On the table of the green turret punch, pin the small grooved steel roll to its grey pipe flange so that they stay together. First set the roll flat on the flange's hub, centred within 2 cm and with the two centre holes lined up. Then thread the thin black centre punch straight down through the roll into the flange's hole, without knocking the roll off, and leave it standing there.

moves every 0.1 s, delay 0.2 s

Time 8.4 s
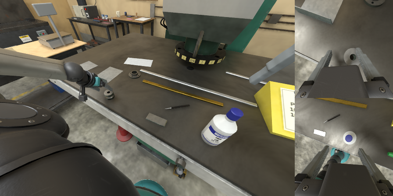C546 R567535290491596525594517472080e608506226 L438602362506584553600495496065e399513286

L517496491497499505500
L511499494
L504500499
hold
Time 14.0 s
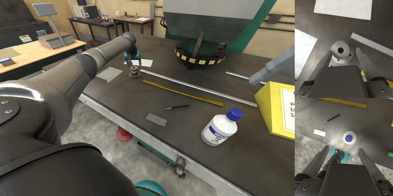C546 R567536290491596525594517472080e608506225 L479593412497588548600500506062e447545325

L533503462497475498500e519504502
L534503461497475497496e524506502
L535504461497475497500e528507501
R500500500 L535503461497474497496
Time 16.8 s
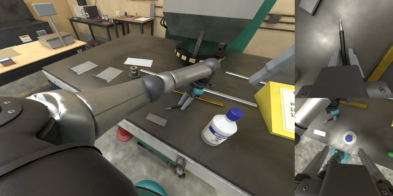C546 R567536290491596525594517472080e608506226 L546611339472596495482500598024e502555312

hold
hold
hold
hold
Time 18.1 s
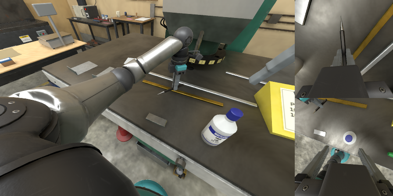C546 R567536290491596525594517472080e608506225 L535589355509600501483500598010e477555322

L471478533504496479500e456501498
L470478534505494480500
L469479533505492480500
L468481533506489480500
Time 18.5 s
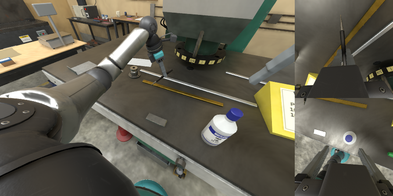C546 R567536290491596525594517472080e608506225 L522579369540591508479500598010e457556322

L466482533507488480500
L465484532508487480500
L465485531508486481500
L465487531509485482500
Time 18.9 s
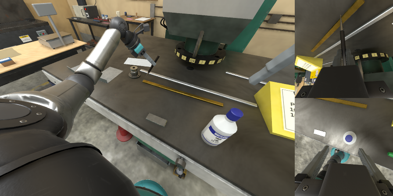C546 R567536290491596525594517472080e608506225 L508571384563574525464500593010e442558318

L465489530510485482500
L464492529511485483500
L463495529512485484500
L465499531510486487500
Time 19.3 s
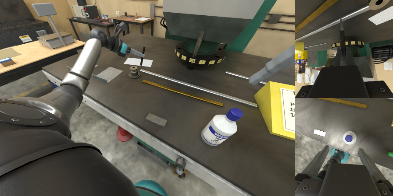C546 R567536290491596525594517472080e608506225 L493566397573549548444500583010e432564310

L470503533507488491500
L477507531504492496500
L484510525502496499500
L492507514500498500500
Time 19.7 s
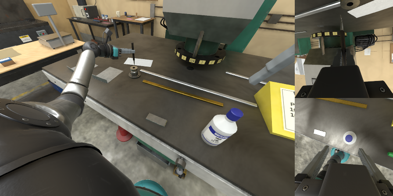C546 R567536290491596525594517472080e608506225 L479566410569529567430501571010e433570306

hold
hold
hold
L503503500
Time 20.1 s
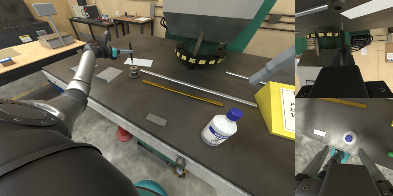C546 R567536290491596525594517472080e608506225 L476568415567529569428500570010e436569309

L506507501
L505511501
L502513500
L500515500
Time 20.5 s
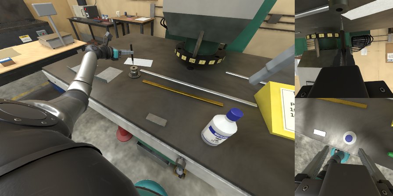C546 R567536290491596525594517472080e608506225 L477570415567529569428500570010e436569309

L500516500
L500517500
L500516500
L500516500
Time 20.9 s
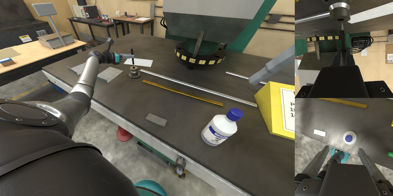C546 R567536290491596525594517472080e608506225 L477577415567529568428500570010e438571308

L500515500
L500514500
L500513500
L500511500
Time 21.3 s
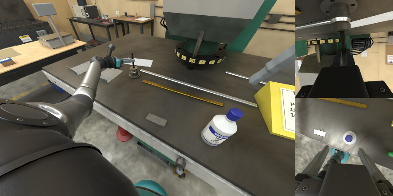C546 R567536290491596525594517472080e608506225 L477584415567529568429500570010e440573307

L500509500
L500507500
L500505500
L500503500
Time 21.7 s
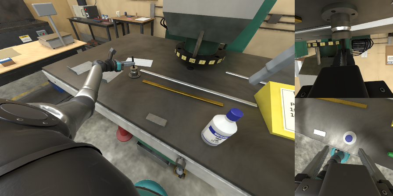C546 R567536290491596525594517472080e608506225 L477589415567529568429501570010e441574307

hold
hold
L500503500500500501521
hold
hold
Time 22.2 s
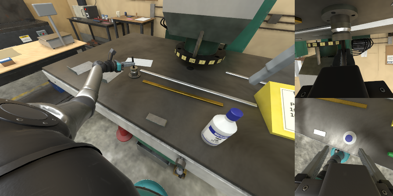C546 R567536290491596525594517472080e608506226 L477589415567528569429500570010e441574307

hold
hold
hold
L496498496500500500516
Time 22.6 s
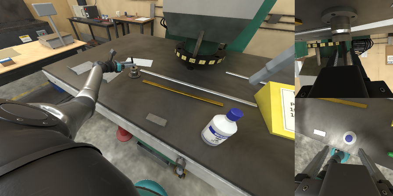C546 R567536290491596525594517472080e608506225 L477590415567529569428500570031e441574307

L488494489e484503489
L481487481500500500527
L478481477
L479477477500501500524
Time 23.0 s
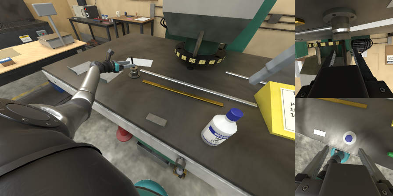C546 R567536290491596525594517472080e608506225 L474588412567529569428500570051e438575304

L481474479
L483475482
L486479485
L491485490
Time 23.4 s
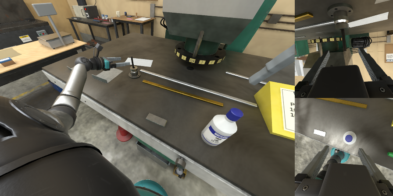C546 R567536290491596525594517472080e608506225 L465578403567529568429500570079e427576296

hold
L499499500
hold
hold
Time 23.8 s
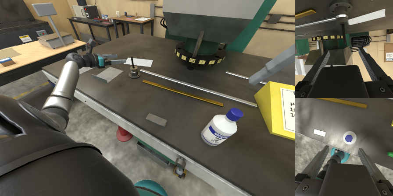C546 R567536290491596525594517472080e608506226 L462573399567529568429500570079e423575293

hold
hold
hold
hold
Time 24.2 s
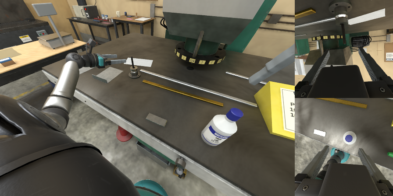C546 R567536290491596525594517472080e608506225 L461573399567529568429500570079e423574293

hold
hold
hold
hold
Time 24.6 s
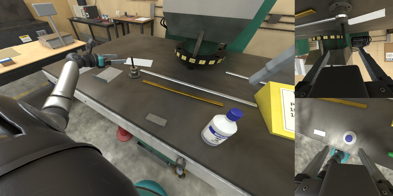C546 R567536290491596525594517472080e608506225 L461573399567529568429500570079e423574293

done
